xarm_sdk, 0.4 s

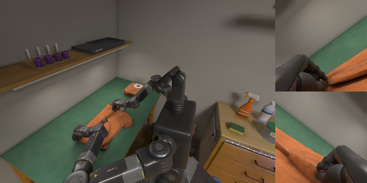R 530 -165 31, 39 -2 -92, 92 -5 39, 0, tips 15 41 124, 22 54 127, 2 50 125, -13 47 122, -28 49 109. L 580 169 29, 39 3 -92, -92 -8 -39, 0, tips 15 -40 125, 22 -51 126, 2 -48 126, -13 -47 122, -28 -49 109. Base. Camera 39 596 776, 31 -79 -52, -91 -41 8
right.set_servo_cartesian([529.8, -165.2, 30.6, 157.2, -0.1, 86.7])
right.set_gripper_position(0)
right.move_thumb(15.0, 41.4, 124.4)
right.move_index(22.4, 53.5, 126.6)
right.move_middle(1.6, 49.6, 125.1)
right.move_ring(-12.6, 47.3, 121.8)
right.move_little(-28.1, 48.6, 109.4)
left.set_servo_cartesian([579.7, 168.7, 28.8, -156.8, -0.2, -85.3])
left.set_gripper_position(0)
left.move_thumb(15.1, -40.1, 125.0)
left.move_index(21.8, -51.3, 126.0)
left.move_middle(2.0, -47.8, 125.9)
left.move_ring(-12.7, -46.5, 121.6)
left.move_little(-27.9, -49.2, 108.8)
base.move(0.0, 0.0, 0.0)

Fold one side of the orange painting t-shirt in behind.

right.set_servo_cartesian([529.8, -165.3, 30.6, 157.2, 0.0, 86.7])
right.set_gripper_position(102)
right.move_thumb(15.1, 30.1, 123.8)
right.move_index(21.4, 63.5, 125.7)
right.move_middle(3.7, 63.8, 125.2)
right.move_ring(-13.2, 66.1, 122.8)
right.move_little(-28.7, 68.7, 110.0)
left.set_servo_cartesian([579.7, 169.0, 28.8, -156.8, -0.2, -85.3])
left.set_gripper_position(107)
left.move_thumb(15.0, -29.8, 123.9)
left.move_index(21.4, -65.7, 126.0)
left.move_middle(3.9, -64.2, 125.9)
left.move_ring(-13.7, -68.0, 122.7)
left.move_little(-29.2, -69.1, 109.8)
